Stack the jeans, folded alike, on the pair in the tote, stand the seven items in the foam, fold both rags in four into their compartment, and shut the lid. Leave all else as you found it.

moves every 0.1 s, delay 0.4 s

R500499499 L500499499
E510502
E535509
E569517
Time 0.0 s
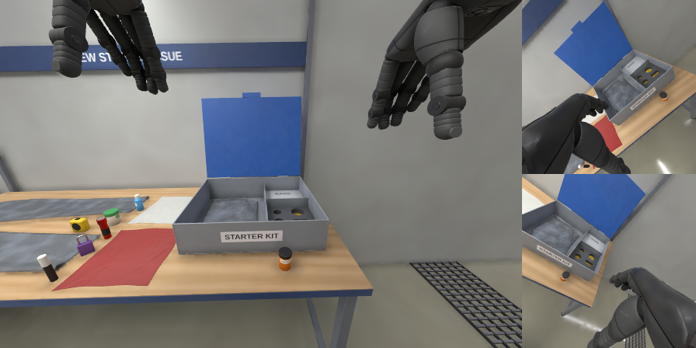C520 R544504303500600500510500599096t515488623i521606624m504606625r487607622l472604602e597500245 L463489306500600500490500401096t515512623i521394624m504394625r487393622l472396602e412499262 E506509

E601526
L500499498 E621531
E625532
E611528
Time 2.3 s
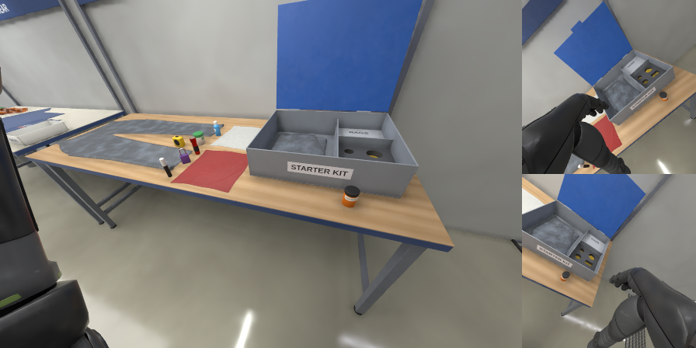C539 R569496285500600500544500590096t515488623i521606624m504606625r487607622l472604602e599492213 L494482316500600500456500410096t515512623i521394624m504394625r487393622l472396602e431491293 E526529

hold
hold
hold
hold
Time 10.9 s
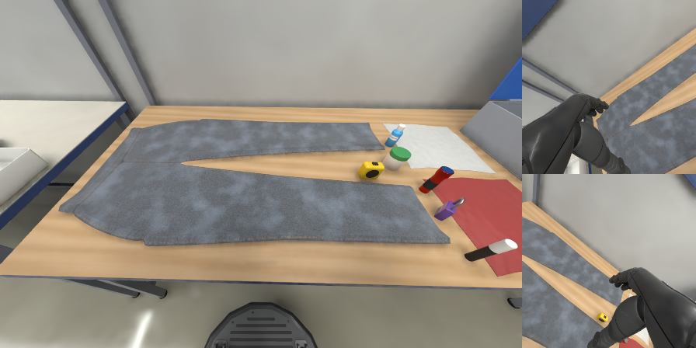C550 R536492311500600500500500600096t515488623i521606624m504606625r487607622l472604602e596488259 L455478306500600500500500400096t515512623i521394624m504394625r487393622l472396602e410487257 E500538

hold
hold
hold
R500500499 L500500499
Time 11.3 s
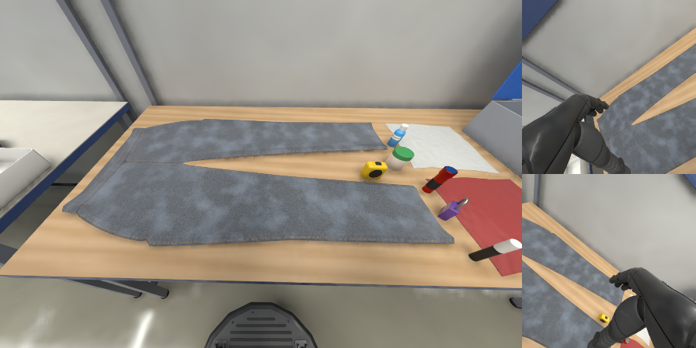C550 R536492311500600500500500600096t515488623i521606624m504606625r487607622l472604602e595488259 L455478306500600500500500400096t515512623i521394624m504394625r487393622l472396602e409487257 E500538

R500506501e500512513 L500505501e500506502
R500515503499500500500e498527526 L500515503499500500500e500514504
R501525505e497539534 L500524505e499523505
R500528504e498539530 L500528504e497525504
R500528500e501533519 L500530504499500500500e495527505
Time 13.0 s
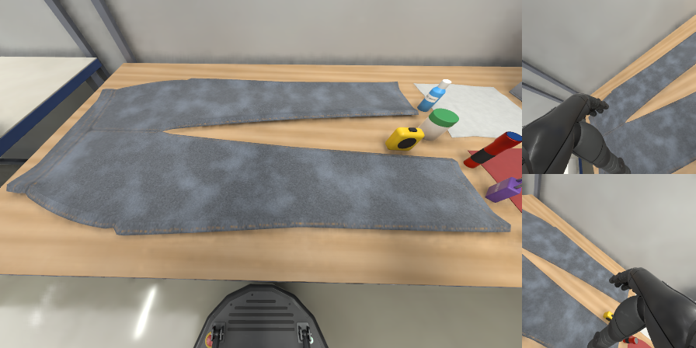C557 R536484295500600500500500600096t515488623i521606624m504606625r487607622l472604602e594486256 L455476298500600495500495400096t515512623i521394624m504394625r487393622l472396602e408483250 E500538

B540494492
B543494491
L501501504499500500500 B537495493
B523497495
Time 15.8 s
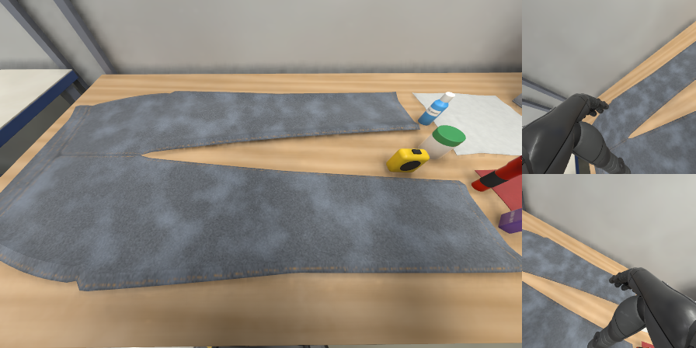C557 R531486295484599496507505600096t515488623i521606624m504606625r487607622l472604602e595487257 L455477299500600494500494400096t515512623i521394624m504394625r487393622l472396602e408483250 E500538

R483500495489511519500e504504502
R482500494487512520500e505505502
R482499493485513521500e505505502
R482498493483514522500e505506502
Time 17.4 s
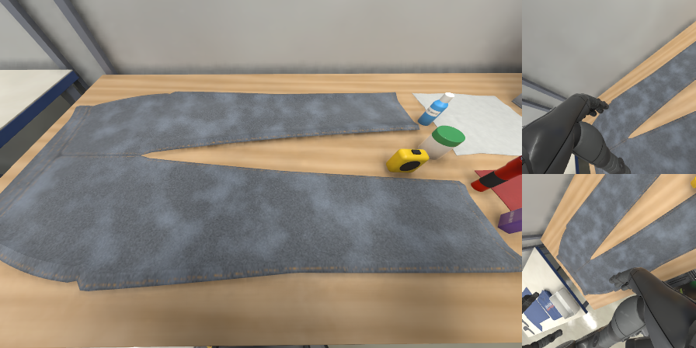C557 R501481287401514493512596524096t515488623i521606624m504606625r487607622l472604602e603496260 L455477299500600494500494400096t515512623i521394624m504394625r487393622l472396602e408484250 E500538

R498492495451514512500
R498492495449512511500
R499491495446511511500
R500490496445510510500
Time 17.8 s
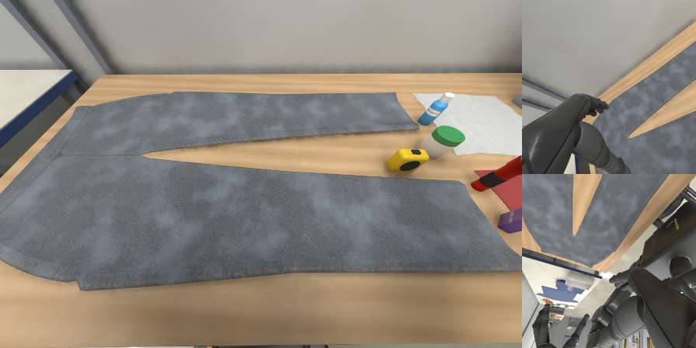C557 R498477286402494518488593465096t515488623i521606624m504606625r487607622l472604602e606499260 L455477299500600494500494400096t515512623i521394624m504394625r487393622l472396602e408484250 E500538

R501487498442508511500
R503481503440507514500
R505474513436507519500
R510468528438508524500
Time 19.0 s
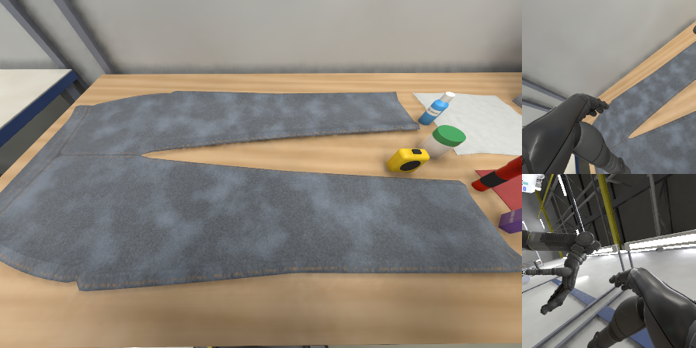C557 R505458305413515547466412466096t515488623i521606624m504606625r487607622l472604602e614508260 L455477299500600494500494400096t515512623i521394624m504394625r487393622l472396602e408484250 E500538

R552535557479529498500e500507505
R553539550479527497500e500507505
R555541544478525496500e499506506
R555543537477523496500e498506507
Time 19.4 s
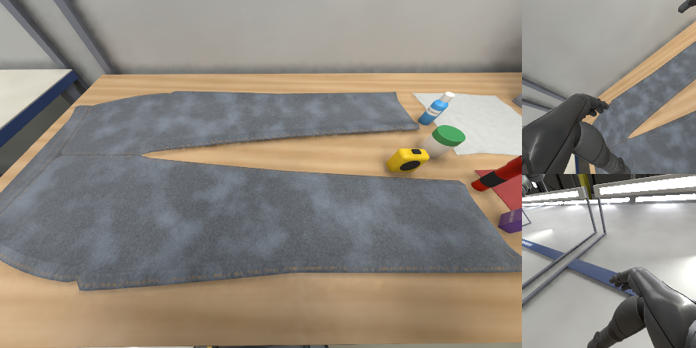C557 R523462338438524575476404511096t515488623i521606624m504606625r487607622l472604602e616511261 L455477299500600494500494400096t515512623i521394624m504394625r487393622l472396602e408483250 E500538

R554544530477521496500e498507507
R552544524477519496500e497505507
R548541517478516497500e497505507
R546541511478515498500e497506507
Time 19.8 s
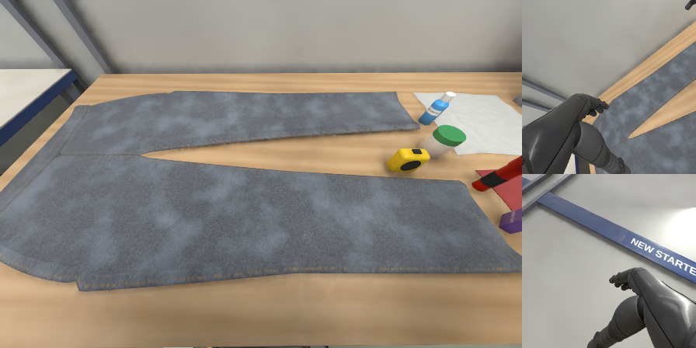C557 R546479360469550581485414548096t515488623i521606624m504606625r487607622l472604602e616514262 L455477298500600494500494400096t515512623i521394624m504394625r487393622l472396602e408483250 E500538

R541539506479513498500e497507507
R537537503480511498500
R531531499482509499500
R527528496484508500500
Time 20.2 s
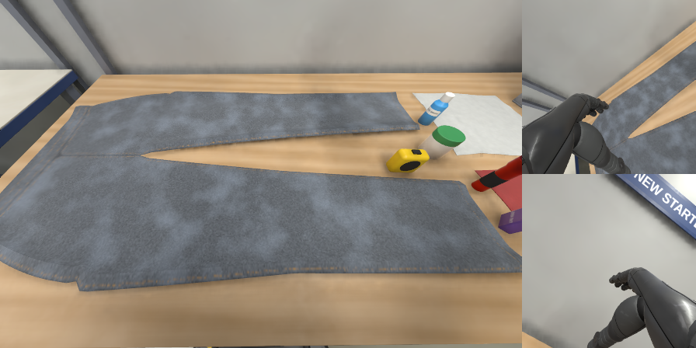C557 R566497369490573568496432573096t515488623i521606624m504606625r487607622l472604602e615517265 L455477298500600494500494400096t515512623i521394624m504394625r487393622l472396602e408483250 E500538

R522525494486507500500
R518521494488505500500
R515517494489504500500e497505506
R511513495491503500500
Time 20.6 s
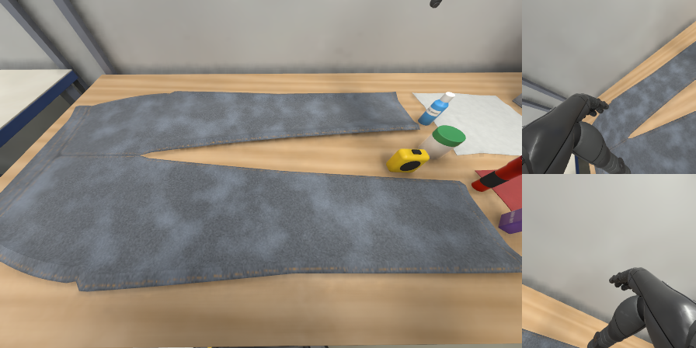C557 R584515371501591542511458590096t515488623i521606624m504606625r487607622l472604602e614519267 L455477298500600494500494400096t515512623i521394624m504394625r487393622l472396602e408483250 E500538

R507510496493502500500
R504505496496502500500
R502502497
hold
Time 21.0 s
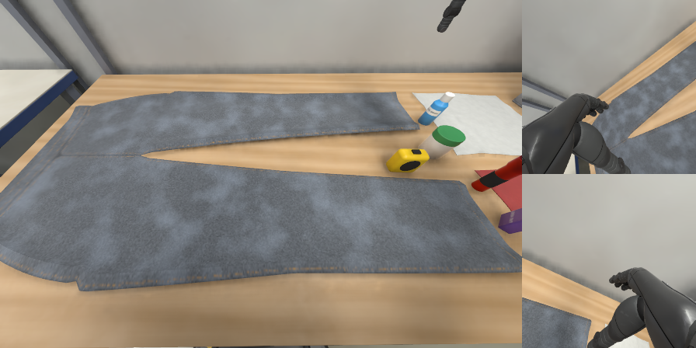C557 R592524368503597526518474595096t515488623i521606624m504606625r487607622l472604602e614520268 L455477298500600494500494400096t515512623i521394624m504394625r487393622l472396602e407483250 E500538

hold
hold
hold
hold
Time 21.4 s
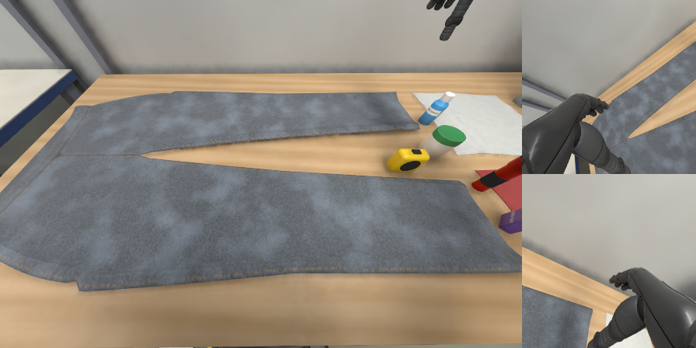C557 R595529367503598517521483596096t515488623i521606624m504606625r487607622l472604602e614521269 L455477298500600494500494400096t515512623i521394624m504394625r487393622l472396602e408483250 E500538

R499497498
R499496498
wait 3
R499500500t500504501i500497501m500496500r500496500l500497502 L495501502t500497501i500503501m500504500r500504500l500503502
R500501501499500500500t500509501i500491501m500490500r500491500l500493504 L490504506501499500500t500491501i500509501m500509500r500510500l500507504
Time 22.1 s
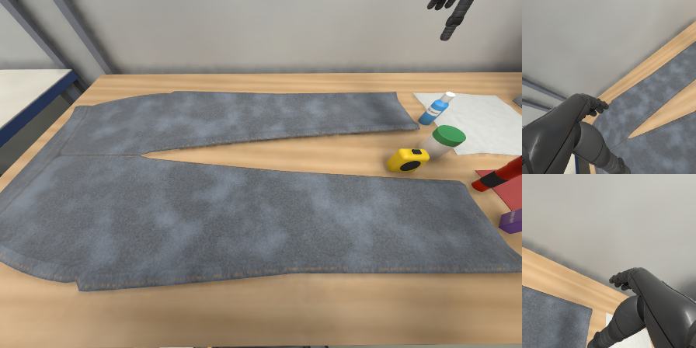C557 R595528367504598517521482596096t515488623i521606624m504606625r487607622l472604602e614521269 L455477298500600494500494400096t515512623i521394624m504394625r487393622l472396602e408483250 E500538

R501503503t500511501i500489501m500488500r500488500l500491504 L483507511501498500500t500488501i500511501m500512500r500512500l500509504
R501504504499499500500t500513500i500488500m500488500r500488500l501491504 L478510515501498500500t500488500i500512500m500512500r500512500l501509504
R501506504499499500500t500512500i500489500m500488500r500488500l501492503 L474513518501498500500t500489500i500511500m500512500r500512500l501508503
R502506505t500512500i500489500m500488500r500488500l500491502 L472515520502498500500t500488500i500511500m500512500r500512500l500509502
R502507505499500500500t500507500i500488500m500488500r500488500l500491502 L471516521502497500500t500488500i500512500m500512500r500512500l500509502
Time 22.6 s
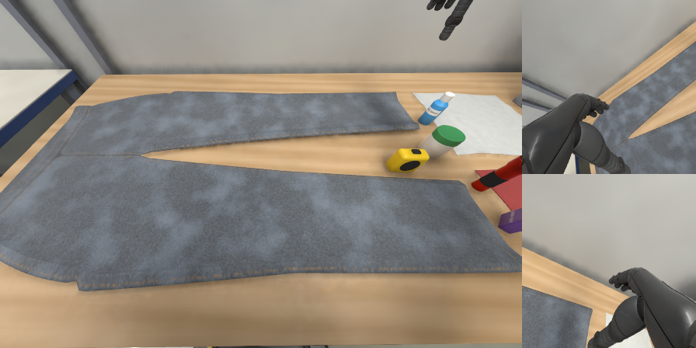C557 R595529367504599517521483596095t515492624i521602625m504602625r488602622l472601604e613521269 L453477300500600495500495400096t515509624i521398625m504398625r488398622l472399604e406484250 E500538

R502507505499500500500t500506500i500496500m500495500r500495500l500493501 L471517521502497501500t500493500i500502500m500501500r500504500
R502508505499500500500t500504500i500495500m500496500r500496500l500495500 L472517520502497500500t501477497i500510499m500505499r500504500l500505500e486513501
R502508505499499500500t500504500m500498500 L473518520502497500500t500499500i500503500m500503500e486513500
R503508505499499500500t500503500 L473518520502497500500t500490498i500508499m500506499
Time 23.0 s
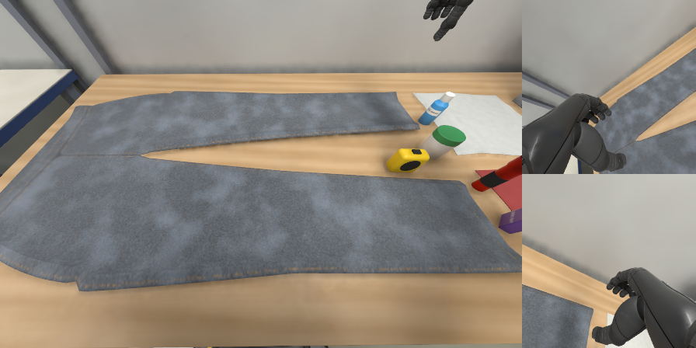C557 R596531369503599515520484597064t515507624i521587626m504586625r488587622l473590609e612522270 L444483307500600496503496400065t515494624i521414626m504413625r488413622l473410609e400489252 E500538

R502507505499500501500t501517498i500491499m500494499 L474519520502497501500t499509501i500498500m500501500
R502509504499500501500t500503500i500498500m500499500 L474520519
R502510504499500500500t500498500i500502500 L476520519502497500500t500507501
R503510504499500500500 L476521519502497500500
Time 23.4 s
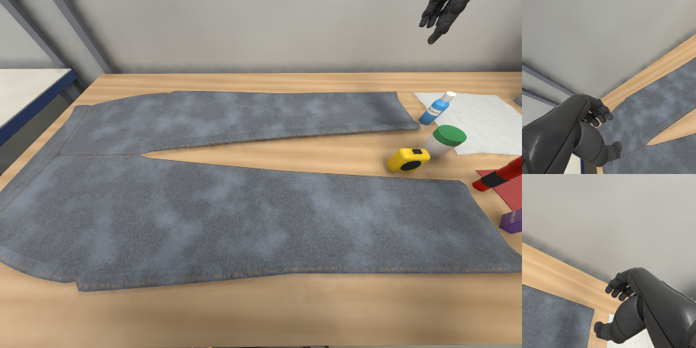C557 R597535371503599513520486597051t515513624i521579626m504580625r488580622l473581609e611523272 L432490316500600498507498400040t516476623i521423625m504420625r488420622l472418609e394495252 E500538

R502509504498500500500 L477522518502497500500
R502509504m500501500 L477522518502497500500
R502510504499499500500 L478522518502497501500
R503511504499499500500 L479523518502497501500e492512499
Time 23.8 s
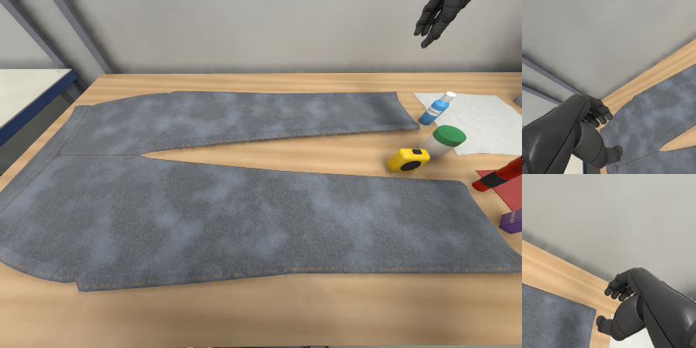C557 R598539374502599512519488597041t515520624i521576625m504577625r488579622l472581609e611525273 L422498325500600500511501401048t515484624i521422625m504421625r488421622l472419609e389502253 E500538

R502511504 L479523517502497500500
R502511503499500500500 L480523516502497500500
R503511503499500500500 L480524516
R502510503499499501500 L482524516502498500500
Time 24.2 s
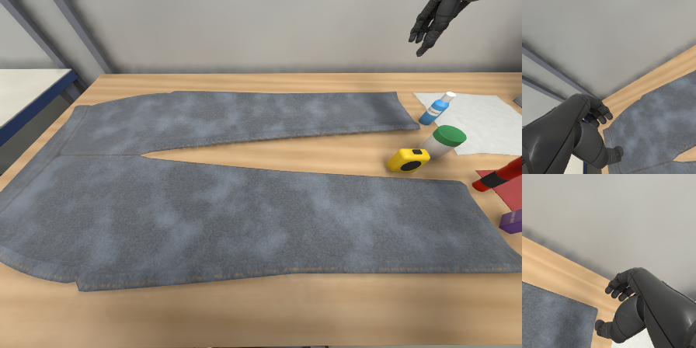C557 R599544376502600510519490598048t515516624i521578625m504578625r488579622l472581609e610526275 L413508333499600503515503401048t515485624i521422625m504421625r488421622l472419609e385508253 E500538

R502511503499499501500 L482524516502497500500
R502511502499500500500 L483524516502497501500
R502511502499500500500 L483525516502497501500
R502511502499500500500 L484525515502497500500
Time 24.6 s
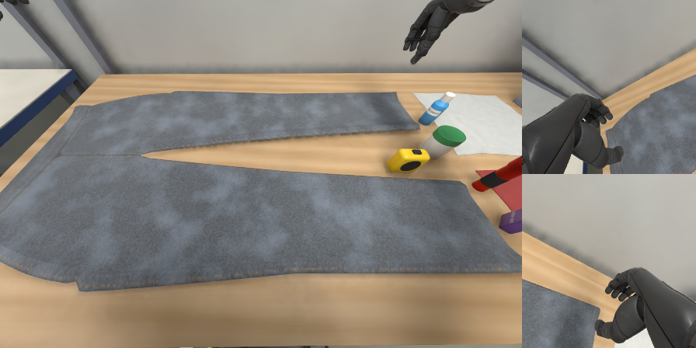C557 R600548377502600508519492598048t515516624i521578625m504578625r488579622l472581609e609528276 L405517340499600505519505402048t515485624i521422625m504421625r488421622l472419609e382513253 E500538

R502512503498500500500 L484526515502497500500e498509504
R502512502 L485526515500497500500e500507504
R502512502499499500500 L485527514499497500500
R502512501 L487528514499497500500
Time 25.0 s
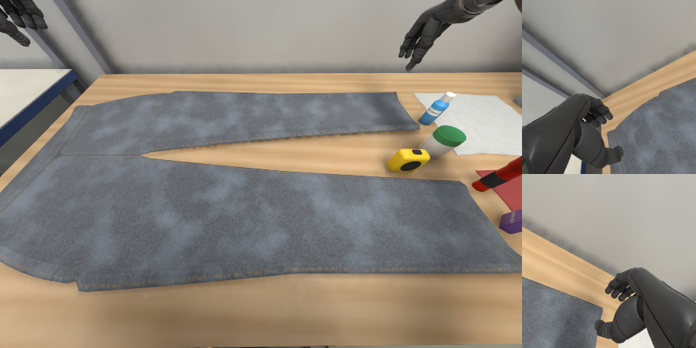C557 R601554379501600506518494598048t515516624i521578625m504578625r488579622l472581609e608530278 L397529348498600507523507403048t515485624i521422625m504421625r488421622l472419609e380519254 E500538

R502514502499499501500 L487529514499497499500
R502513502499499501500 L488529514498497499500
R502514501499499500500 L488530513498497499500
R501514501499499500500 L489531513498497500500
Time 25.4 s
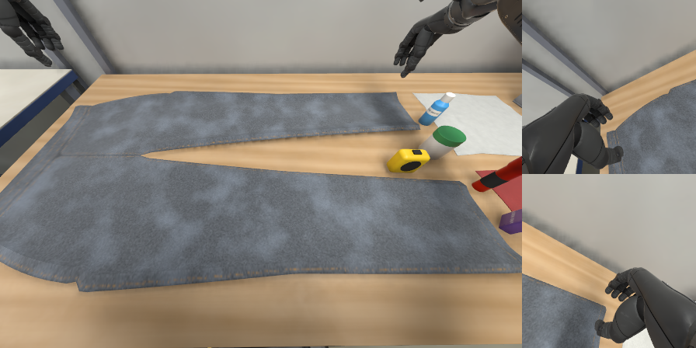C557 R602559380501600504517496598048t515516624i521578625m504578625r488579622l472581609e607532279 L391540354498600507527507404048t515485624i521422625m504421625r488421622l472419609e379522256 E500538

R502514501499499500500 L489532512499497500500
R501515501499499500500e496504504 L489533512499497500500e506508511
R501515501499499500500 L490533512499497499500
R501513500 L492529510499498499500
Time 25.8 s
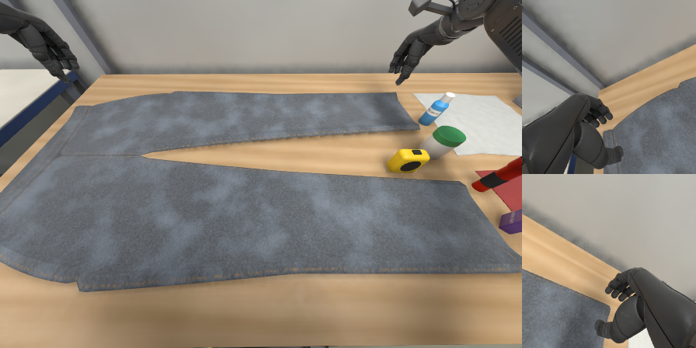C557 R602564382500600503516497599048t515516624i521578625m504578625r488579622l472581609e607535280 L386551360499600505530505405048t515485624i521422625m504421625r488421622l472419609e380527259 E500538

R501511500499500501500 L494525508499498500500
R501508499 L495518505499498500500
R501505499 L497512503
L499505501
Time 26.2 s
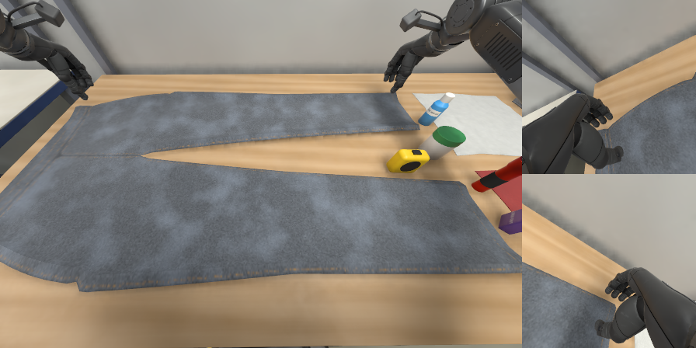C557 R603572383501600501515499599048t515516624i521578625m504578625r488579622l472581609e606537280 L381567366500600502535502406048t515485624i521422625m504421625r488421622l472419609e382531263 E500538

R500499499500499500500
hold
hold
hold
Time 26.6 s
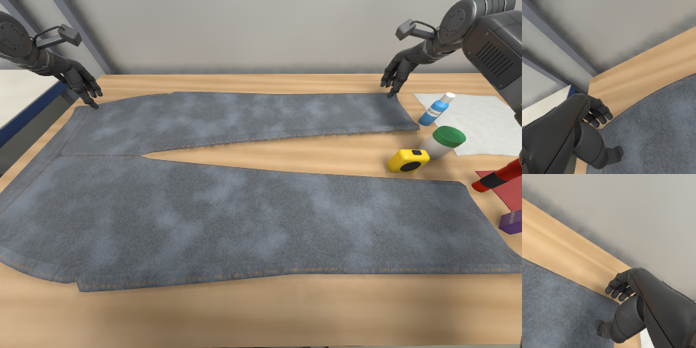C557 R603576383500600500515500599048t515516624i521578625m504578625r488579622l472581609e606539281 L379576369500600500537500407048t515485624i521422625m504421625r488421622l472419609e383534266 E500538

hold
R501499498
R502500498 L501497498
hold
hold
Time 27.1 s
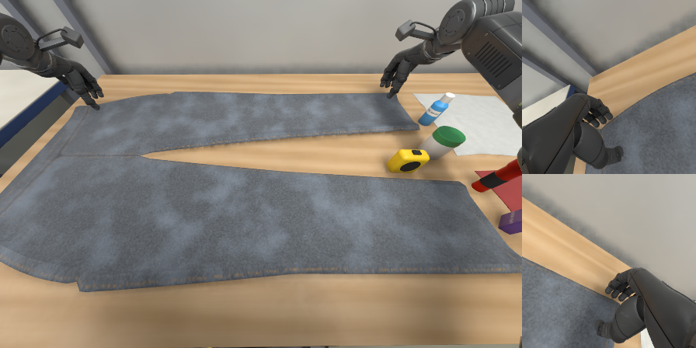C557 R603576383500600500514500599048t515516624i521578625m504578625r488579622l472581609e606539281 L378576369500600500537500407048t515485624i521422625m504421625r488421622l472419609e383534267 E500538

hold
R500501498 L501501498
R500503497 L501503498
R500505497500501500500 L501506497
R500506497 L501507498
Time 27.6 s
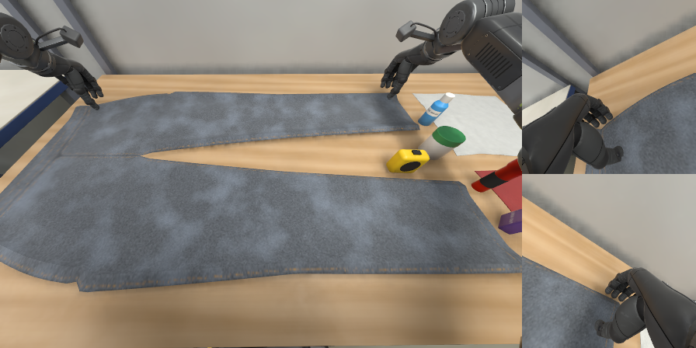C557 R604576383500600500514500599048t515516624i521578625m504578625r488579622l472581609e606540281 L379576369500600500537500407048t515485624i521422625m504421625r488421622l472419609e383534266 E500538

R500506498 L501506498499500500500
R500505498 L501505498
hold
hold
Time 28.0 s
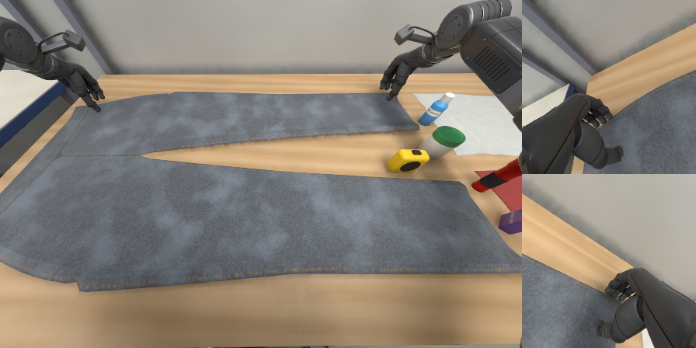C557 R603578382500600500514500599048t515516624i521578625m504578625r488579622l472581609e607540280 L379578368500600500537500407048t515485624i521422625m504421625r488421622l472419609e383535266 E500538

hold
hold
R500500498 L501500499
R500502498 L501501499
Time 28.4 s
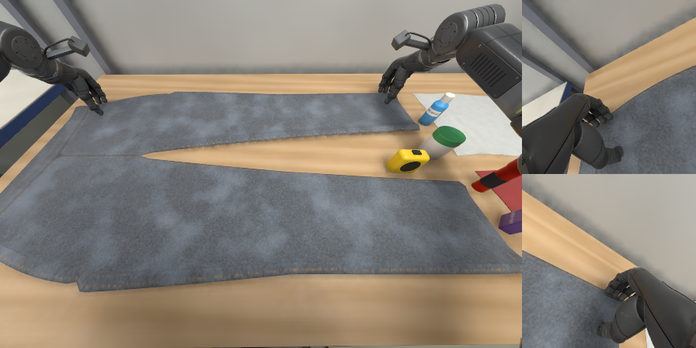C557 R603580382500600500515500599048t515516624i521578625m504578625r488579622l472581609e607541280 L379580368500600499537499407048t515485624i521422625m504421625r488421622l472419609e383536266 E500538

R500503499 L501502499
R500503499 L500502499
R500502499 L500503499
R501502498 L500502499
R500502498 L500502498
R500503499 L500502498
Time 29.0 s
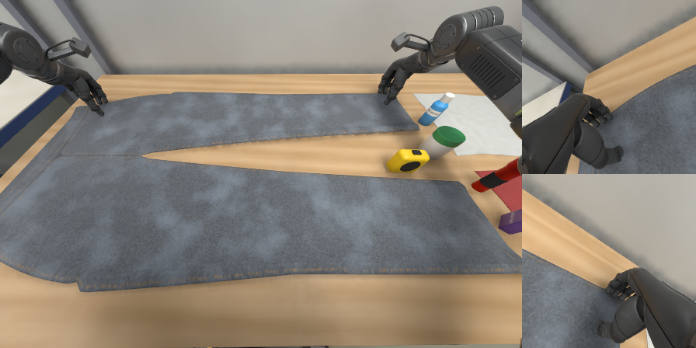C557 R603581382500600500515500599048t515516624i521578625m504578625r488579622l472581609e608542280 L379581368500600500537499407048t515485624i521422625m504421625r488421622l472419609e383536266 E500538

R500503499 L500503499
R500503499 L501502499
R500504499 L501502499
R500504499500500499500 L500503499m500500501
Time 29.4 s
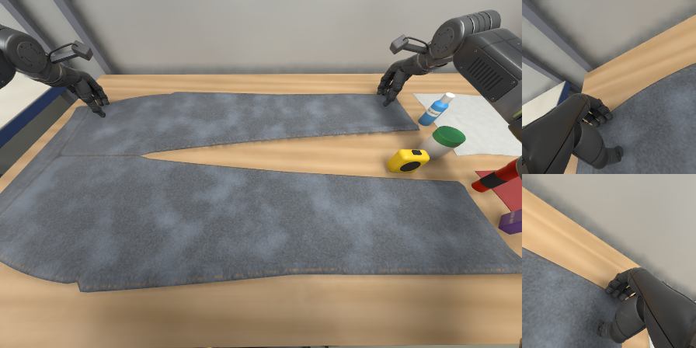C557 R603582382500600500515500599048t515516624i521578625m504578625r488579622l472581609e608542280 L379582368500600500537499407048t515485624i521422625m504421625r488421622l472419609e382537266 E500538

hold
hold
Rt500499501
hold
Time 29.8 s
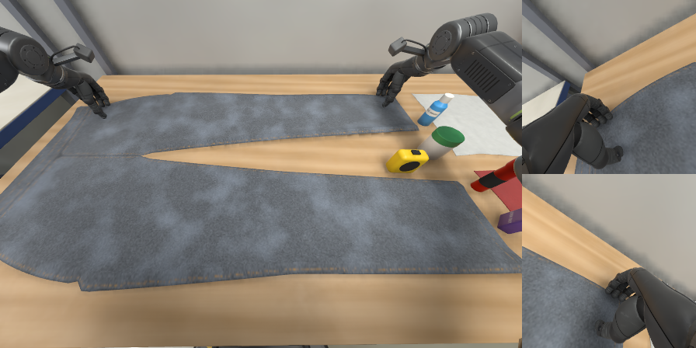C557 R603583382500600500515500599048t515516624i521578625m504578625r488579622l472581609e608543280 L379583368500600500537500407048t515484624i521421625m504421625r488421622l472419609e382537266 E500538

Li500500501m500500501
Rt500505500i500497500m500499500r500495500l500495500 Lt500495500i500502500m500501500r500505500l500505500
R501503499t501516497i500491499m500496499r500494500l500494500 Lt501483497i500508499m500504499r500506500l500506500
Rt502527494i500486498m500493499r500494500l500494500 L500502499t502472493i500514497m500508498
Rt502526494i500487498m500492499r500496500l500496500 Lt502472493i500514498m500508499r500504500l500504500
Rt501516496m500493500r500495500l500495500 Lt502477494i500512498m500508499r500505500l500504500
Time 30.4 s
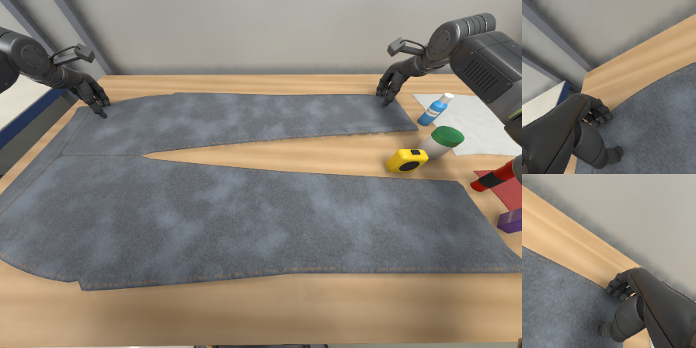C557 R603583383500600500515500599047t515516625i521578625m504578625r488579622l472581609e607543281 L379583369500600500537500407048t515485624i521422625m504422625r488421622l472419609e383537267 E500538

R501501498t500502500m500495500r500493500l500493500 Lt500495500i500506499m500505500r500506500l500507500
Rt499496502i500499500m500498501r500495500l500495500 L500501498t500502502i500503500m500502501l500505500
Rt499490503i500503501m500501501r499500500l500500501 L500501498t499510503i500499501m500499501r499500500l500501500
Rt499484504i500507502m500504502r500505500l500505500 Lt499517504i500494501m500495501r500496500l500495500
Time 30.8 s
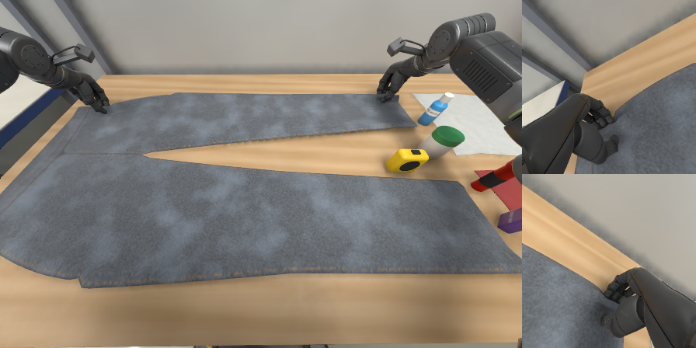C557 R603583383500600500514500599017t516537621i521567624m504572624r488573622l472575609e607543281 L379583368500600500537500407017t516462620i521433624m504429623r488427622l472425609e383537267 E500538

Rt499484503i500508501m500505501r500506500l500506500 Lt499518504i500492502m500495502r500495500
Rt499485502i500507501m500505501 Lt499516503i500492502m500495502
Rt499487502i500506501m500504501 L500502499t499513502i500493502m500496502
R500503499t499488502i500502501m500503501 L500503499t499511501i500494501m499496501
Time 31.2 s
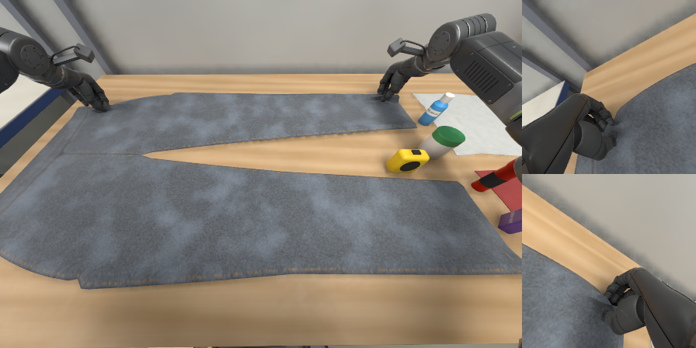C557 R603583382501600500515500599013t516538621i521564624m504567624r487567622l472569609e608543280 L379583368500600500537500407012t516461621i521435624m504433624r487432622l472431609e382537266 E500538

Ri500499500
Rt499491501 Lt500508501
R501504498m500499500 Li500496500m500497501
Rt500501500i500498500r500495500l500495500 Lt500498500i500503500m500501500r500505500l500504500
